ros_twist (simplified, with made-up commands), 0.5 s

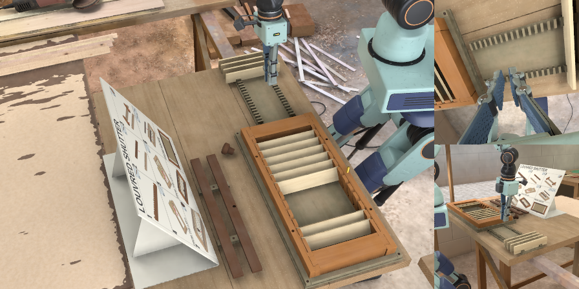R 362 -21 98, -4 15 -99, 24 -96 -15, 12. Camera 548 1135 1056, -2 -69 -73, -100 5 -2

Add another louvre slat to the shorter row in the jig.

twist: {linear: {x: 0.045, y: -0.199, z: -0.020}, angular: {x: -0.25, y: -0.07, z: 0.00}}
gripper: {position: 0.012}
